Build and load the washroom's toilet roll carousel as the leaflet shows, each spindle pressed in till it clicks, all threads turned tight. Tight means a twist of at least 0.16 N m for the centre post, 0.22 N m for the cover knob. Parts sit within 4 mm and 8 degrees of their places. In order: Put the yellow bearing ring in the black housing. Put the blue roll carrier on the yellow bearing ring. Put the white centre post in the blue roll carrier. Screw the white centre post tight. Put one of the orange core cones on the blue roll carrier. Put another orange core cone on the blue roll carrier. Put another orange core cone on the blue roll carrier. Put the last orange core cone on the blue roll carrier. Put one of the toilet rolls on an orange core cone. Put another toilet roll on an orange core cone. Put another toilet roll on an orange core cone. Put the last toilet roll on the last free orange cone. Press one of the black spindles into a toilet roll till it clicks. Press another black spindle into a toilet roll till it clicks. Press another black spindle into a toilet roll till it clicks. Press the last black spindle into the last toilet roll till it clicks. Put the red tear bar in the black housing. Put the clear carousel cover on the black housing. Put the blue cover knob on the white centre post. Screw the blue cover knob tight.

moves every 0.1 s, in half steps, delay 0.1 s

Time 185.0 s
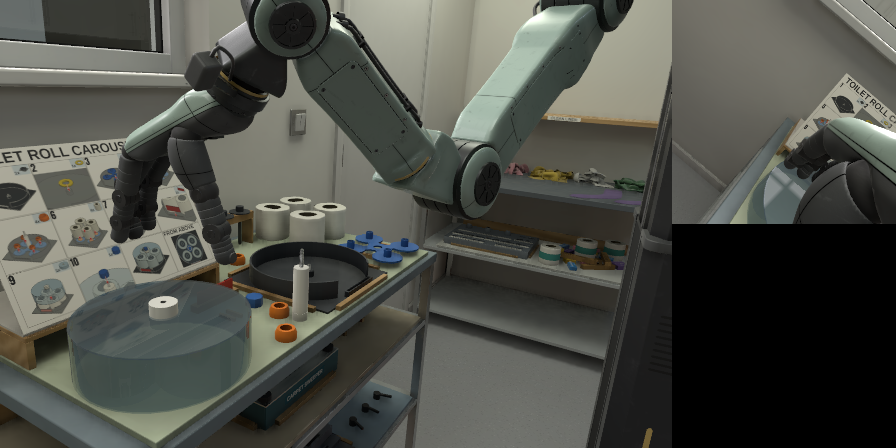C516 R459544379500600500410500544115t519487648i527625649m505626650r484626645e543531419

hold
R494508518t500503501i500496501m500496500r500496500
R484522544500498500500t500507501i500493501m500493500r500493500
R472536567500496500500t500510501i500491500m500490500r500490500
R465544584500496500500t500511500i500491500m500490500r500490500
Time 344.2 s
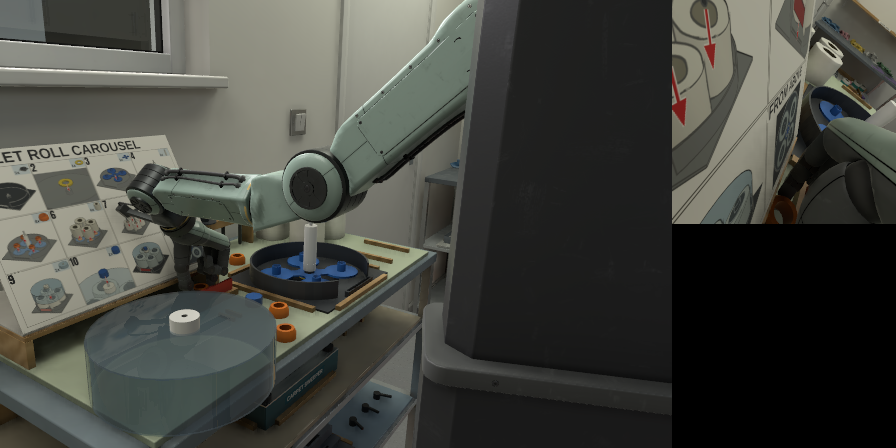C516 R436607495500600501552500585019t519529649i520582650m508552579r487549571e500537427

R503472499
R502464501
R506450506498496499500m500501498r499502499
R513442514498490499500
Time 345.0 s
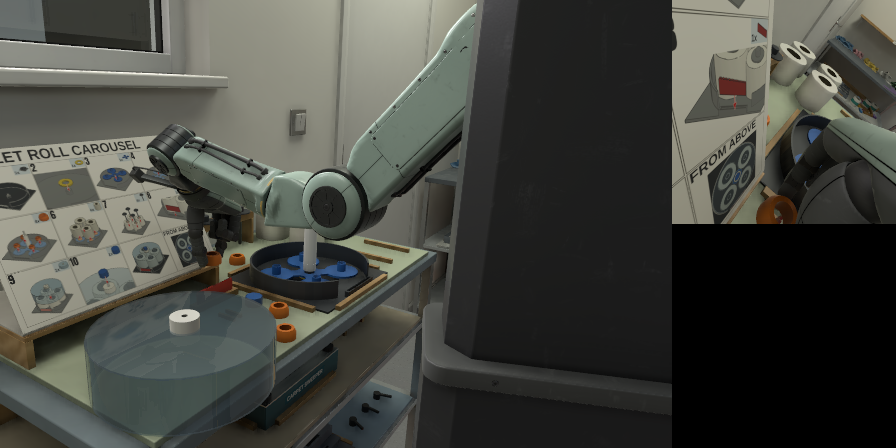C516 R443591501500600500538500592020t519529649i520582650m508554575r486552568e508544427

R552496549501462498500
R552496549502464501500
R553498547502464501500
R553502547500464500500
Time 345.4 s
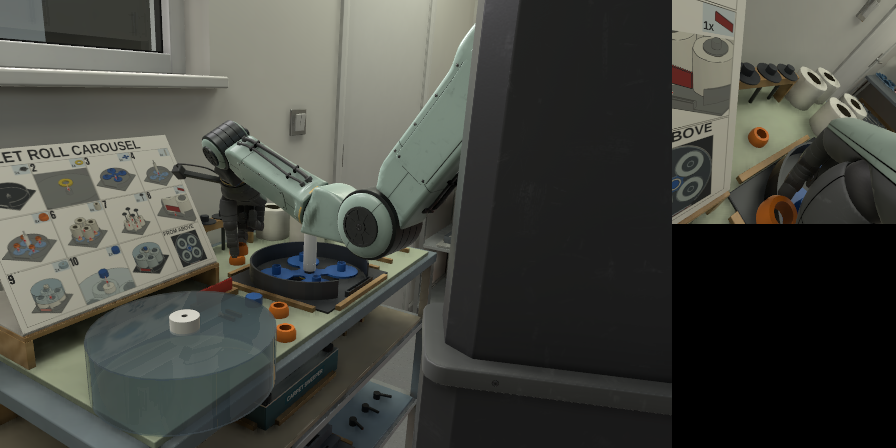C516 R456589514500600500506500600020t519529649i520582650m508554575r486552568e524552428

R552504549500464500500
R551510548500464500500
R545526542502466501500
R540542535502472501500
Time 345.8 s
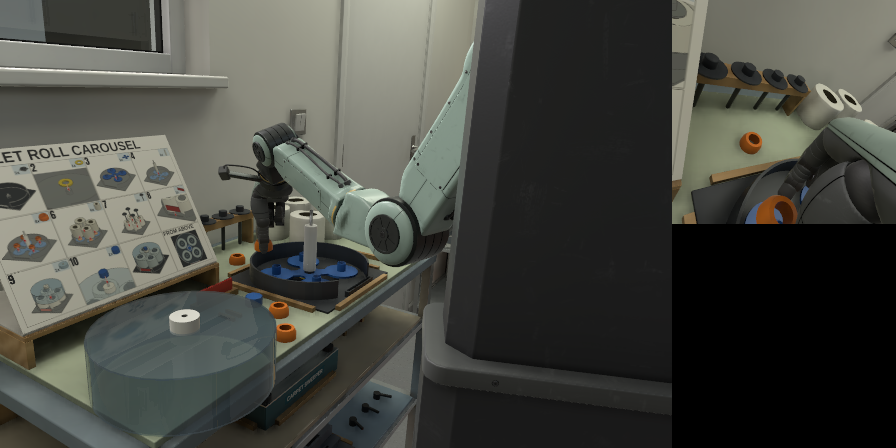C516 R468591525500600500478500598020t519529649i520582650m508554575r486552568e533554431

R526548520500484500500
R508544507
R500528500
hold
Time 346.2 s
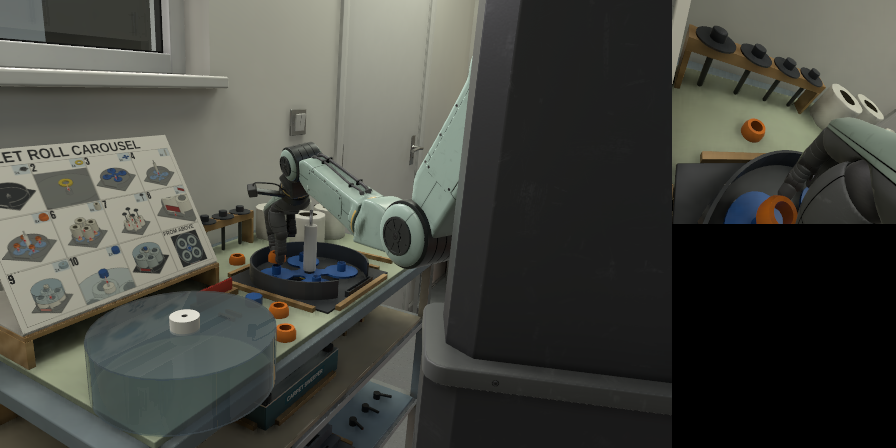C516 R472601528500600500468500595020t519529649i520582650m508554575r486552568e536555432

hold
hold
hold
R500502500
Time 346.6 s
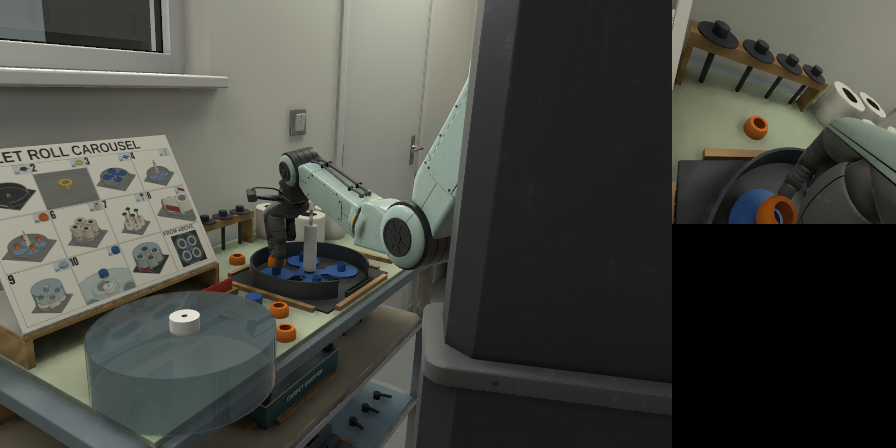C516 R472601528500600500468500595020t519529649i520582650m508554575r486552568e536555431

R500504500
R500506500t503518495i502484496
R502508501
R502510501
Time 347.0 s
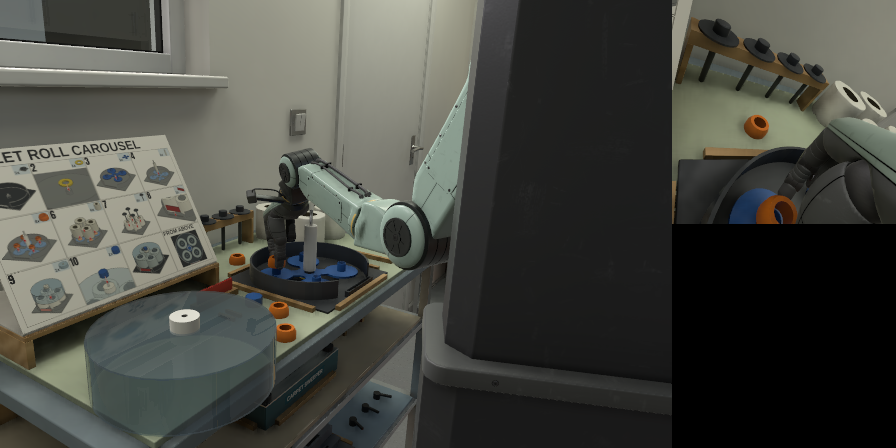C516 R472602528500600500469500595020t519529649i520582650m508554575r486552568e536555431

R500512500
R499512497
R501510498
R500510500
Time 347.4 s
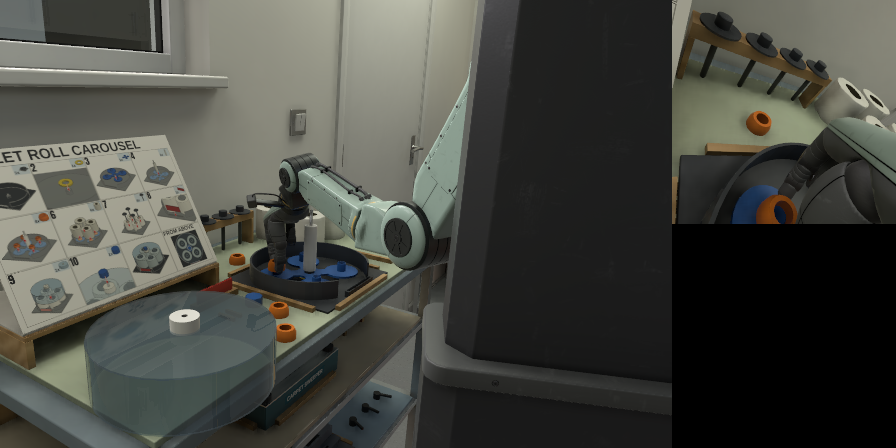C516 R472605528500600500469500595020t520529648i520582650m508554575r486552568e536555431

R500510500
R500508500
hold
hold
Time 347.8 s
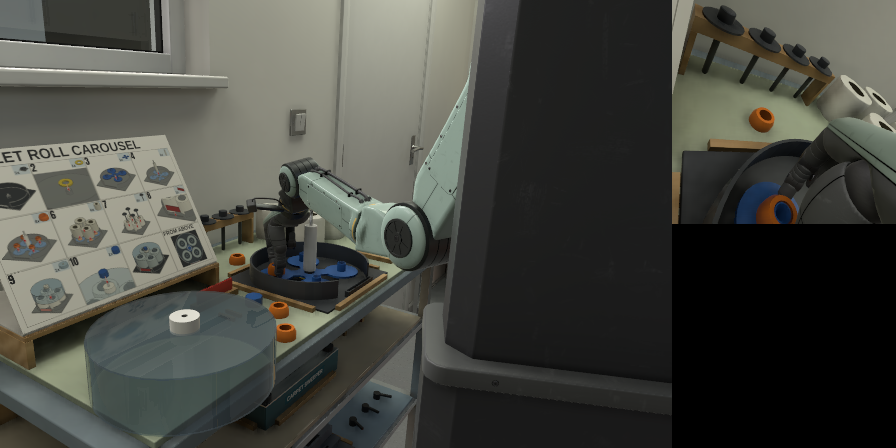C516 R472607528500600500469500595020t520529648i520582650m508554575r486552568e536555431

hold
Rt501510498i501491498
Rt500501500i500499500
Rt500499500i500501500
hold
Rt500499500
Ri500501500
Rt501497500i500503500
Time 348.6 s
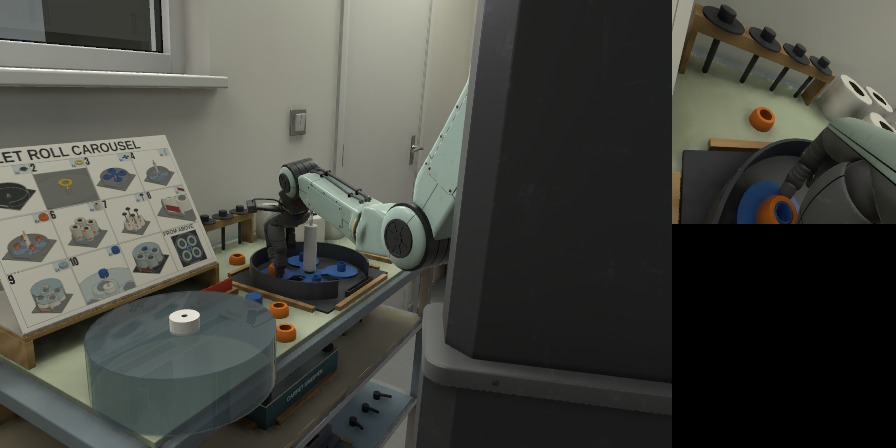C516 R472607528500600500469500595024t520527648i520584650m508554575r486552568e536555431

hold
Rt500499500
Rm500499505r500498504
R500490500m500499507r500499506
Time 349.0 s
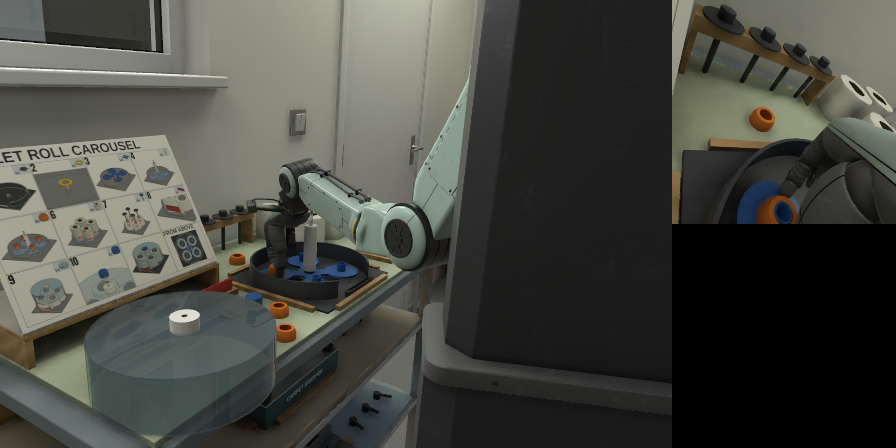C516 R472607528500600500469500595027t520525648i520587650m508554576r486551569e536555431

R500466500t499500500m500501508r500499506
R501444487m500500507r500499506
R505434459m500500506r501499505
R510444432m499500503r501499504
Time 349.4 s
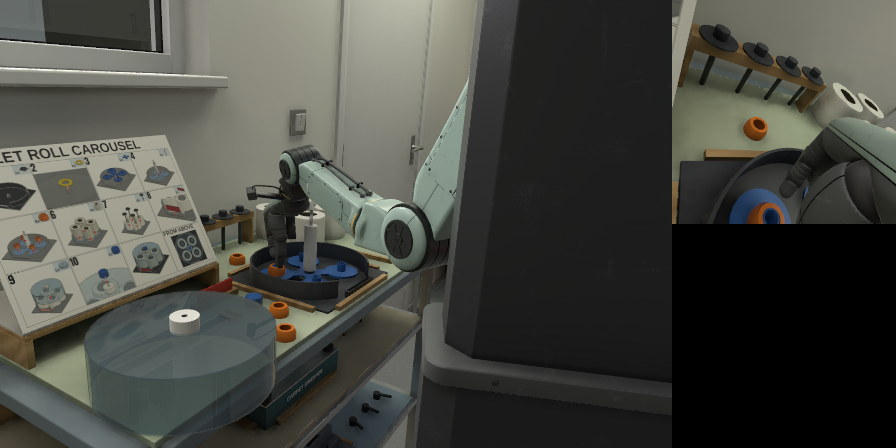C516 R472596524500600500469500595026t520525648i520587650m508553586r486549577e537556429

R513468410m499500502r500499503
R515492395m500500502
R514508392
R513524399498498499500m500500501
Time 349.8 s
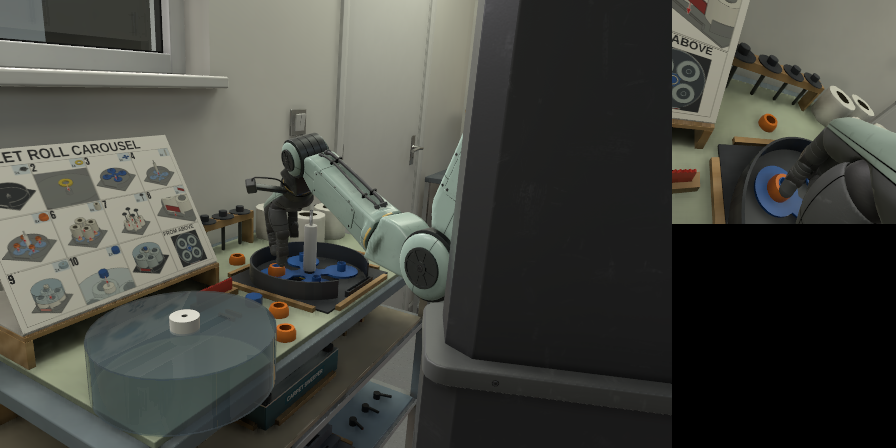C516 R475593503500600501469499595026t519525648i520587650m508553589r486548580e544562414

R512538408
R511544421
R509540438497500501500
R505530459
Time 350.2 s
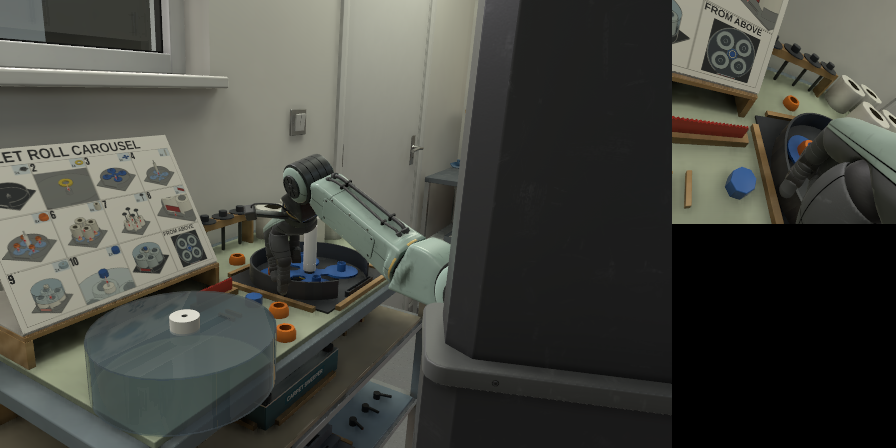C516 R478601485500600501468499595026t519525648i520587650m508553589r486548580e554565401

R503514483
hold
hold
R500520500
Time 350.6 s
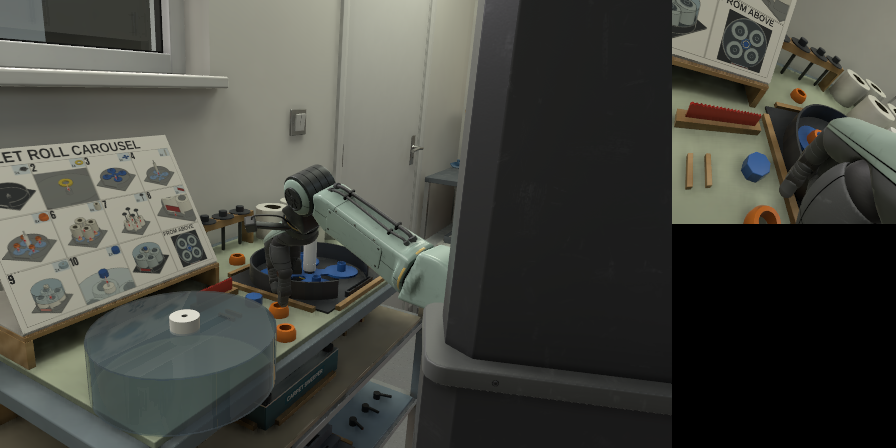C516 R478603483500600500468500595026t519525648i520587650m508553589r486548580e555566400

R500536500
R501538498
R501528498
R500516500
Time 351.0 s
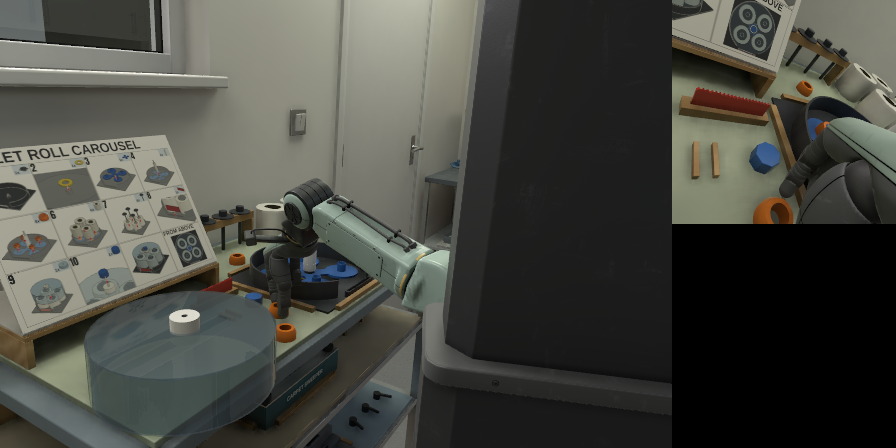C516 R478610483500600500468500595026t519525648i520587650m508553589r486548580e556566399

hold
hold
Rt500501500i500499500
Rt500505500i500496500
hold
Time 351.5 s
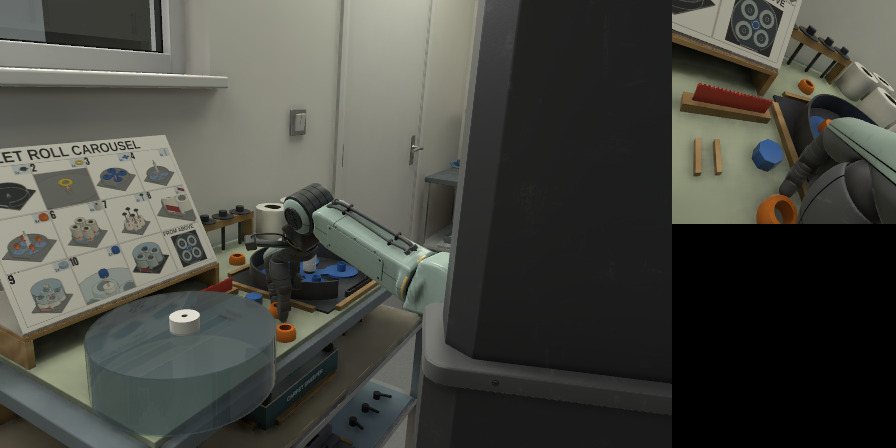C516 R478611483500600500468500595026t520525648i520587650m508553589r486548580e556566399

Rt500504500i500495500
Rt500504500i500494500
Rt500499500i500498500
Rt500506499i501492498m500500499r500500499
Rt501512497i502486496m500500496r500500496
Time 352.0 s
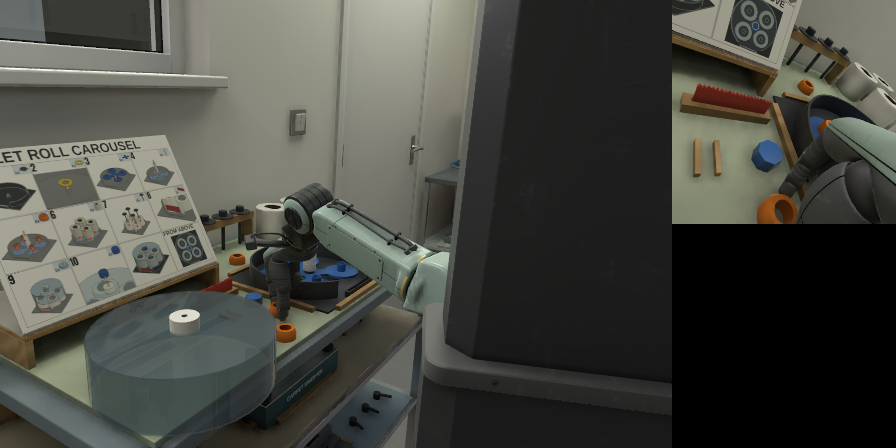C516 R478611483499600500468500595021t520529649i520585650m508553589r486548580e556566399

R501498498t501518496i502482496
R502478501i502484496m500500496r500500496
R506454506i502484496m500500496r500500497
R524438514t502517496m500500496r500500497
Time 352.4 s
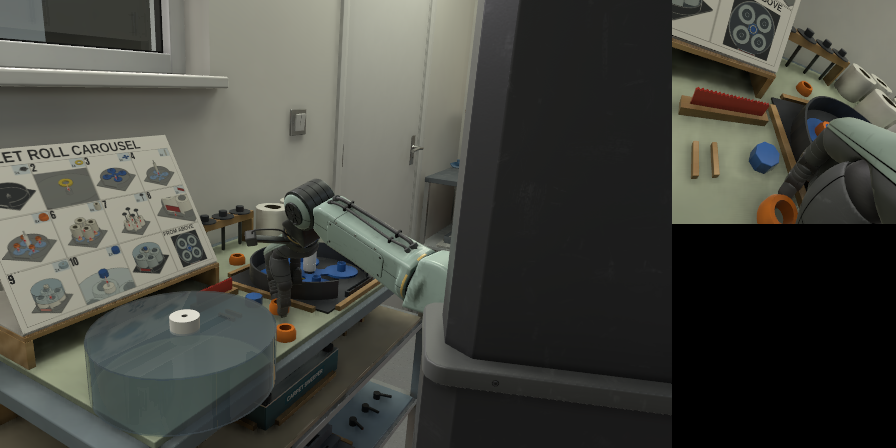C516 R479606483499600500468500595019t519530648i520583650m508553584r486548575e556566399

R544430524m500500496r500501497
R560434535m500500496r500501497
R570444543
R573462554m500500497r500501497
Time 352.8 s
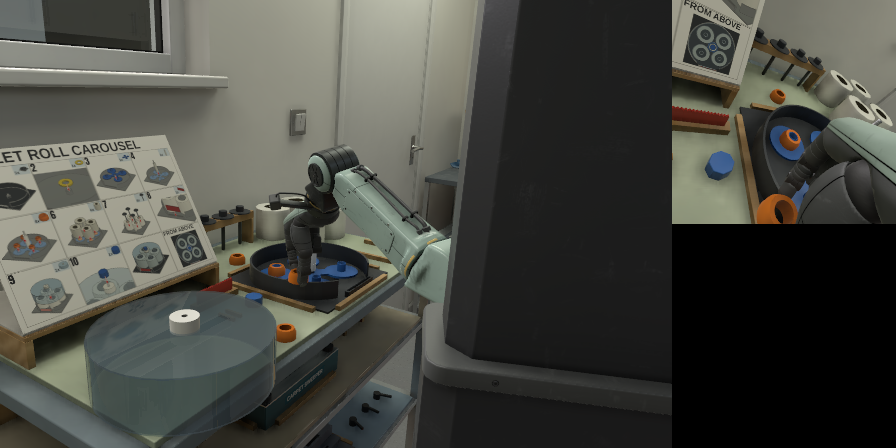C516 R491591490499600500468500595019t519530648i520583650m508553579r486549571e556566401

R572480567
R563494579m500501498r500501498
R553502587
R541504591r500502498
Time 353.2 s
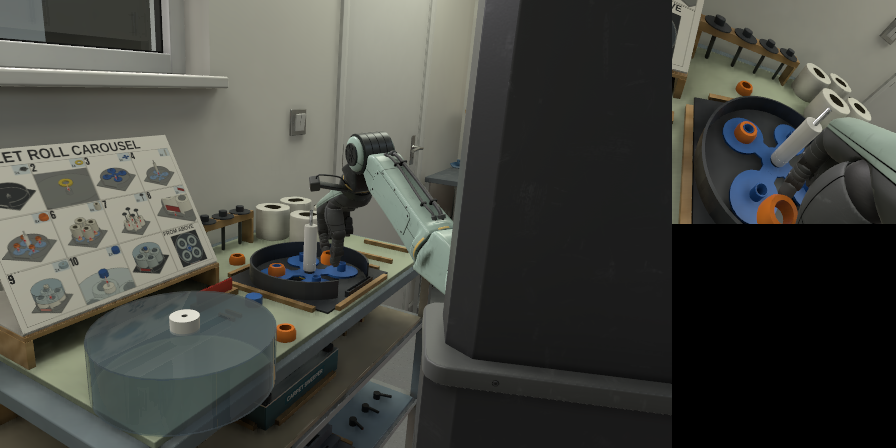C516 R506589507499600499468500595019t519530648i520583650m508554576r486550569e555565409

R531506594
R517508598
R505510598
R498526582
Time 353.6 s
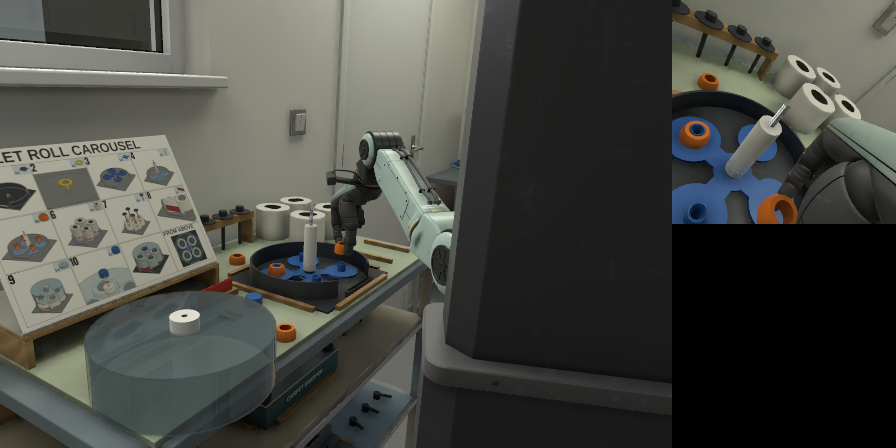C516 R510591529499600499468501595019t519530648i520583650m508554576r486552567e552560425

R496542562
R497546533
R498542511
R498526499
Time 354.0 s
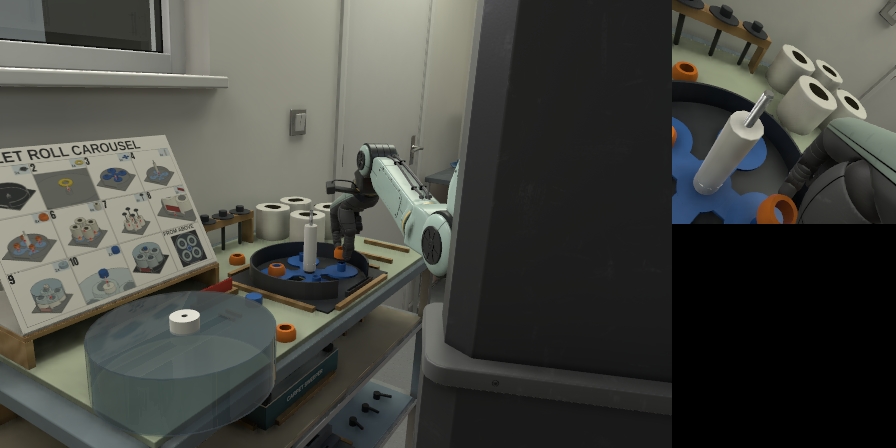C516 R510600538500600499468501595019t519530648i520583650m508554576r486552567e551558431

hold
hold
hold
hold
R498502499
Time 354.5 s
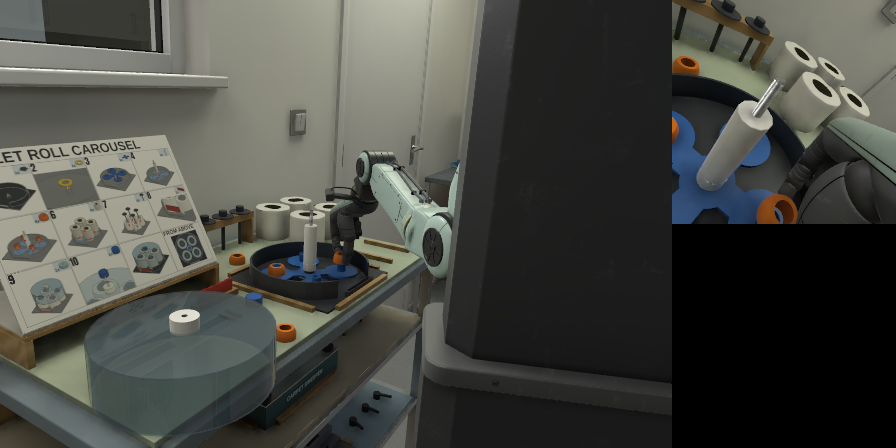C516 R510601538500600500468500595019t519530648i520583650m508554576r486552567e551558430

hold
R501506498
R501510498
R500512500
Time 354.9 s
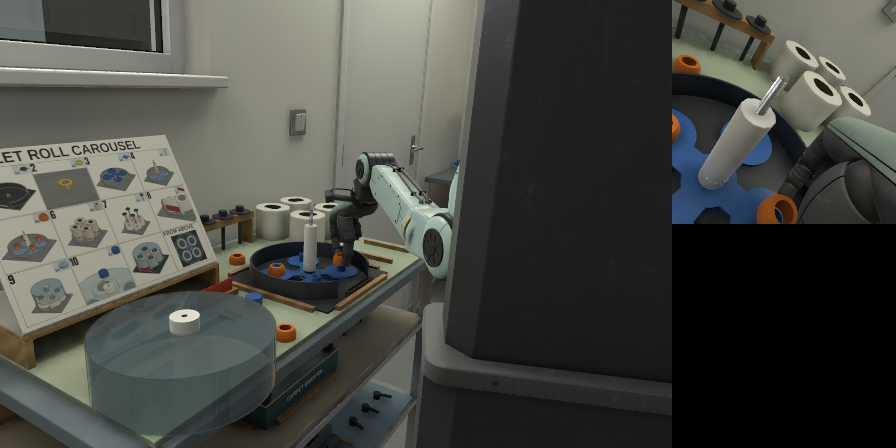C516 R510603537500600500468500595019t519530648i520583650m508554576r486552567e551559430

R500510500
R500510500
R500512500
R501512498
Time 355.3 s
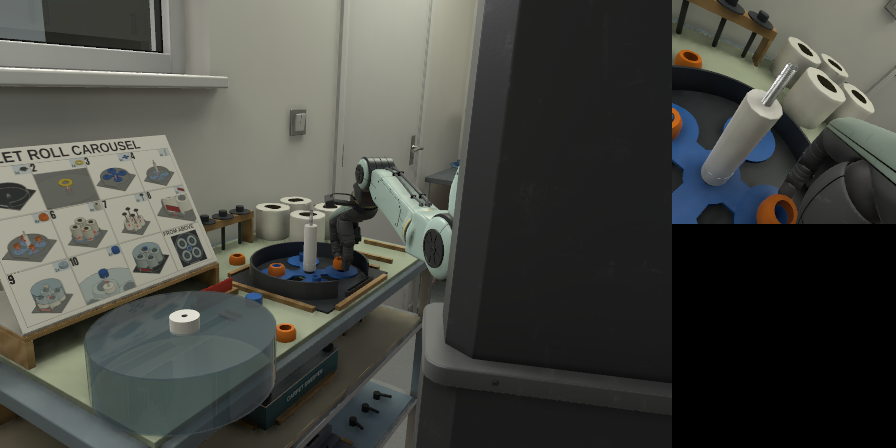C516 R510605537500600500468500595019t519530648i520583650m508554576r486552567e551559429

R501510498
R500508500t503518495
hold
hold
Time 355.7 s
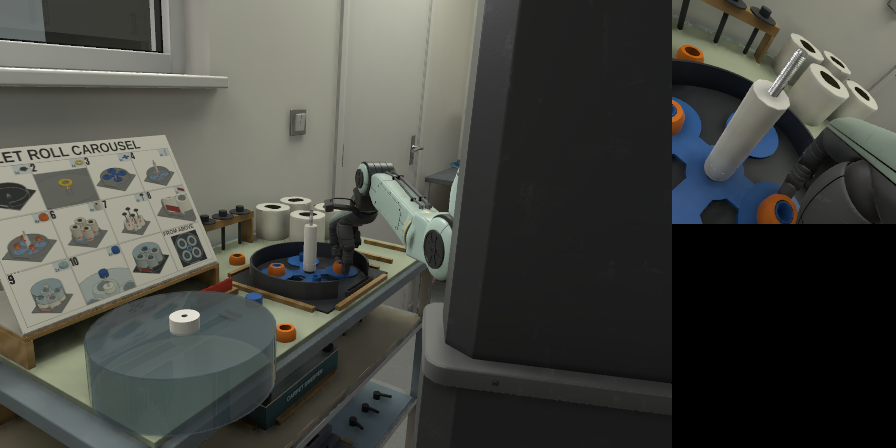C516 R510607537500600500468500595019t520531648i520583650m508554576r486552567e551559429

hold
Rt502514497i502487497
Rt501505499i501495499
Rt500499500i500501500
hold
Rt500499500
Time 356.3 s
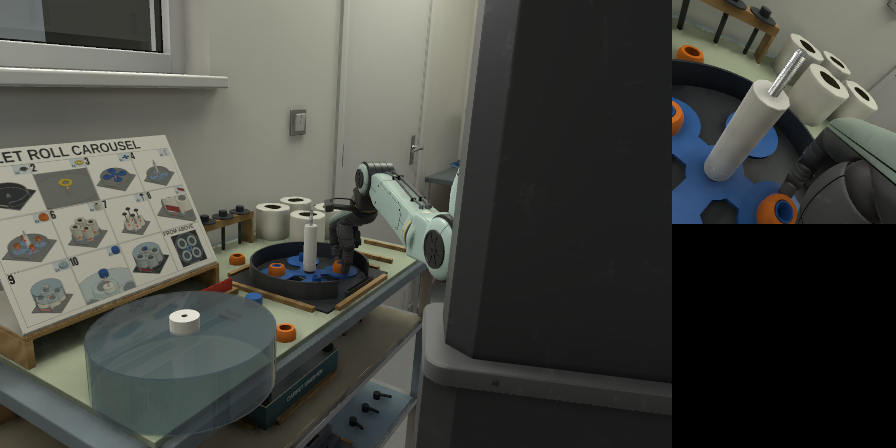C516 R510607537500600500468500595021t520529648i520585650m508554576r486552567e551559429

Ri500501500
Rt500498500i500502500
Rt500498500i500503500
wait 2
R500498500
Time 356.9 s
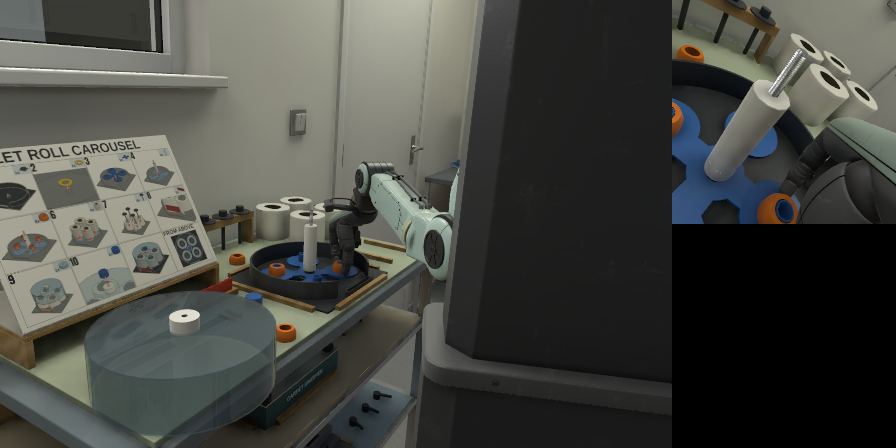C516 R510607537500600500468500595025t520527648i520587650m508554576r486552567e551559429

R500480500
R500458500t500499500m500499502r500499502
R505432503i500499500m500499506r500498506
R515414506t500498500m500500507
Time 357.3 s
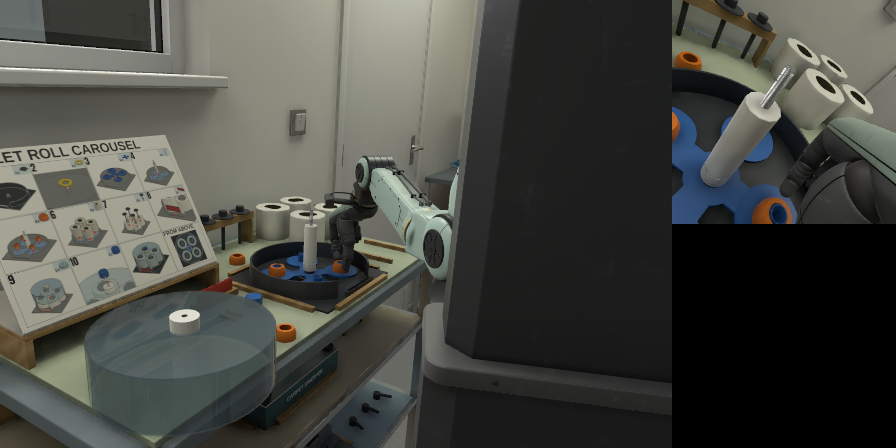C516 R510601537500600500468500595026t520526648i520588650m508553577r486551568e551558430

R536414514500496500500m500500507r500499506
R556424523498494499500m500500507r500499506
R569434529498494499500i500501500m500498505r500499506
R571440530500494500500m500499504r500499504
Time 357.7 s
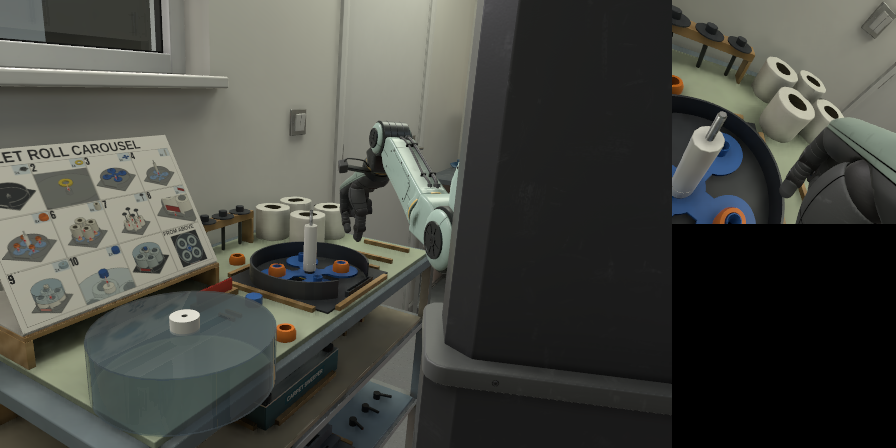C516 R519583541500600500465500594026t520525648i520587650m508553587r486549576e553556437

R560450524500494500500m500500502
R547462518498494499500
R528478512
hold
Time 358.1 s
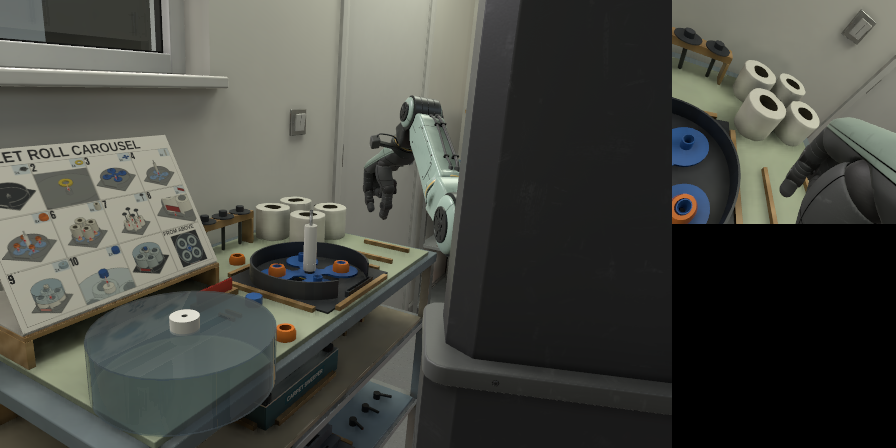C516 R532573546500600500461500592027t520525648i520588650m508552589r486549579e557553443

hold
hold
hold
B501500496
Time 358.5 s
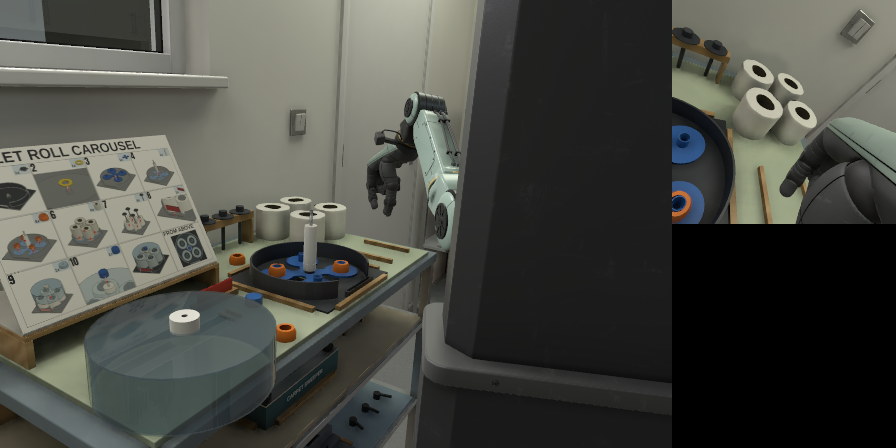C516 R532572546500600500461500592027t520525648i520588650m508552589r486549579e557553443

B504500488
R502500501 B507500477
B510500468
R505502503 B513500460
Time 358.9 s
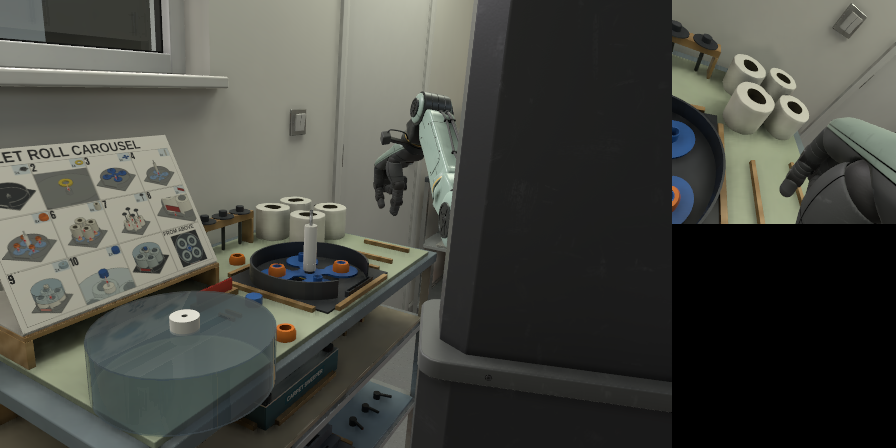C516 R541572549500600500466500594027t520525648i520588650m508552589r486549579e562553446

B515499453
B517499447
R503498499 B519499443
B520499440
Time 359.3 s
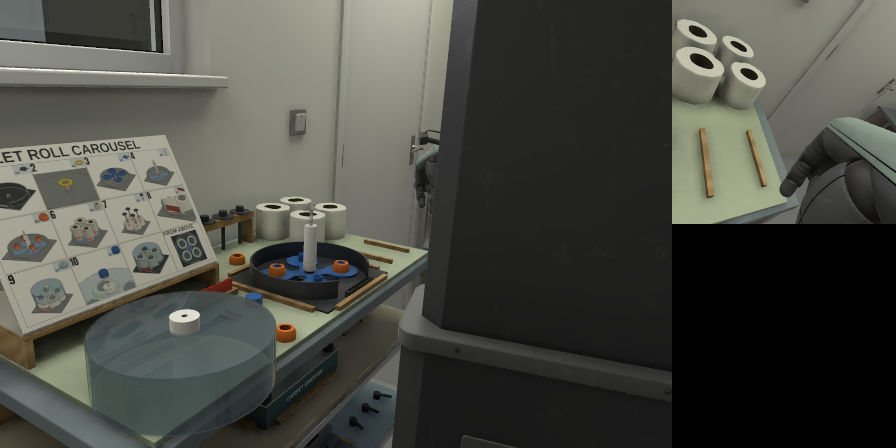C516 R570572557500600500480500598027t520525648i520588650m508552589r486549579e576553452

B520499438
B520499438
B519499438
B519499440
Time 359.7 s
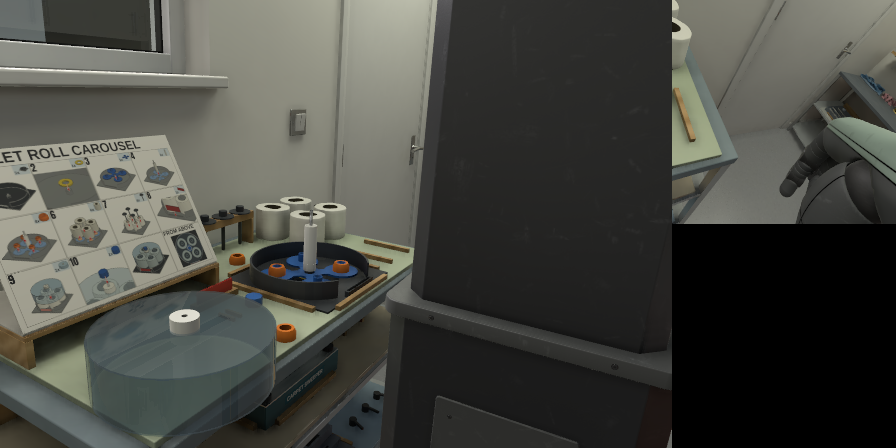C516 R608572560500600500500500600027t520525648i520588650m508552589r486549579e593553456

B518499445
B516499451
B513499457
B511499464
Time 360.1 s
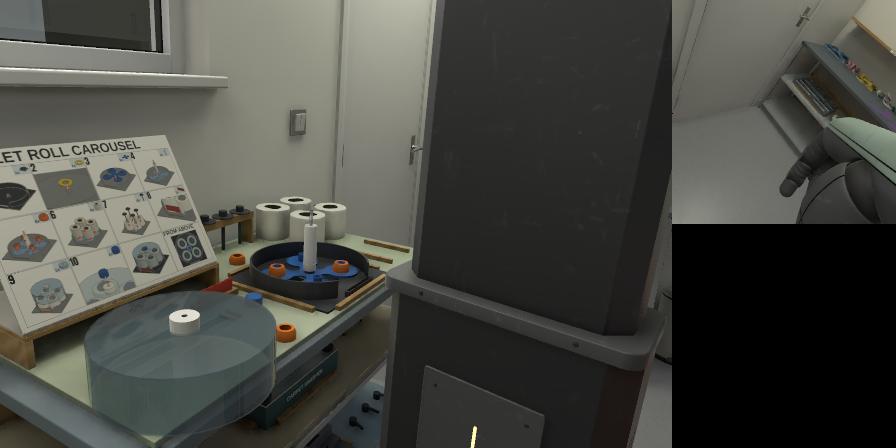C516 R640573557500600500516500599027t520525648i520588650m508552589r486549579e607553457

R496498500 B509499473
B506500483
R496500502 B503500492
B504500501
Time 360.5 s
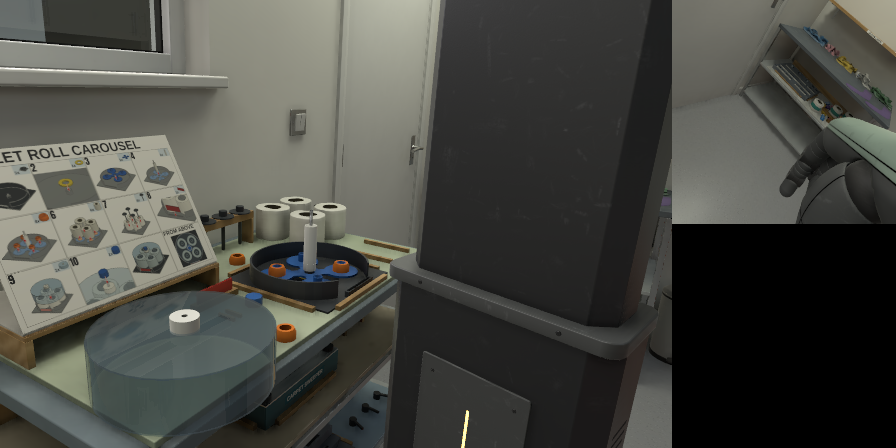C516 R654572554499600500523500597027t520525648i520588650m508552589r486549579e613553457

B510500509
B519500517
B529500525
R504506505 B537501533
